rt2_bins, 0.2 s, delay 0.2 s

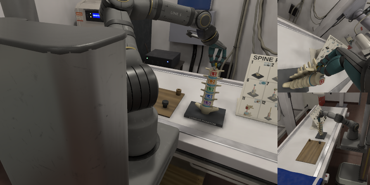R 545 -131 252, 3 -7 -100, 71 -70 7, 4, tips 12 27 104, 19 40 105, 4 47 106. Base. Camera -280 -195 515, 78 41 -47, 47 -88 1

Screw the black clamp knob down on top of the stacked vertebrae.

0 127 132 139 128 128 131 137 128 119 128 128 138 127 128 137 128 128 128 128
